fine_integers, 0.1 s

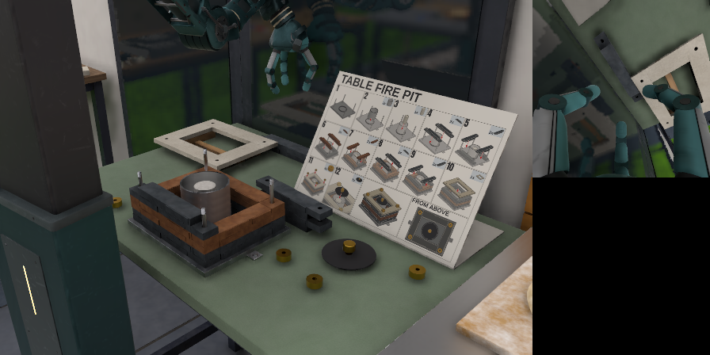R 608 30 195, 1 -1 -100, -32 95 -1, 73, tips 0 -44 152, 38 22 153, -39 22 152. Base. Camera -520 -783 603, 71 56 -44, 61 -79 -2
60804,2952,19483,-5095,30954,-100,7260,0,-4443,15243,3845,2220,15258,-3895,2249,15240,0,0,0

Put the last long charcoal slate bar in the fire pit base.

60820,2956,17325,-5095,30950,-101,7277,0,-4470,15247,3764,2200,15262,-3919,2274,15245,0,0,0
